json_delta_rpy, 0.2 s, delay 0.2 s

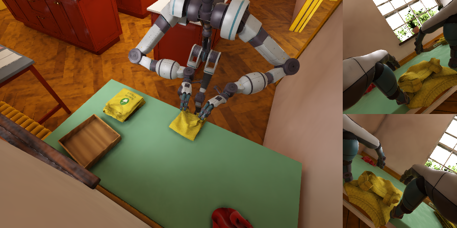R 561 114 70, 63 17 -76, 73 19 65, 101, tips 21 -3 153, 30 119 155, 6 119 155. L 564 266 70, 63 -17 -76, -73 20 -65, 101, tips 21 3 153, 30 -118 155, 5 -118 154. Base. Camera 1233 352 974, -51 -26 -82, -48 88 2

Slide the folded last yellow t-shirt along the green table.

{"right": {"position": {"x": -1.6, "y": -0.2, "z": 2.6}, "rotation": {"roll": -0.2, "pitch": 1.4, "yaw": 0.0}, "grip": 0.86}, "left": {"position": {"x": -1.7, "y": 0.4, "z": 2.5}, "rotation": {"roll": 0.4, "pitch": 1.9, "yaw": 0.0}}}
